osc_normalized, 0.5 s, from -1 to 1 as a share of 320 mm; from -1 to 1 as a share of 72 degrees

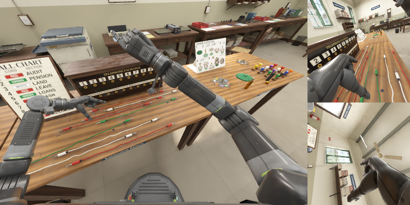R 521 102 478, 87 49 7, -42 66 62, 72, tips 15 -12 123, 15 106 124, 6 44 75, -10 40 66, -22 39 60. L 448 323 153, 1 -52 -85, -77 54 -34, 72, tips 15 12 123, 15 -106 124, 6 -44 74, -10 -40 67, -22 -39 60. Base. Head 0 46. Camera 84 2 610, 68 0 -73, 0 -100 0

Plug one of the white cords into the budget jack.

[-0.008, -0.161, -0.574, 0.282, 0.894, -0.087, -0.49, 0.000, 0.000, 0.000, 0.000, 0.000, 0.000, 0.000, 0.000, 0.000, 0.000, 0.000, 0.000, 0.000, 0.000, 0.000, 0.000, 0.000, 0.000, 0.000, 0.000, 0.000, -0.49, 0.000, 0.000, 0.000, 0.000, 0.000, 0.000, 0.000, 0.000, 0.000, 0.000, 0.000, 0.000, 0.000, 0.000, 0.000, 0.000, 0.000, 0.000, 0.000, 0.000]
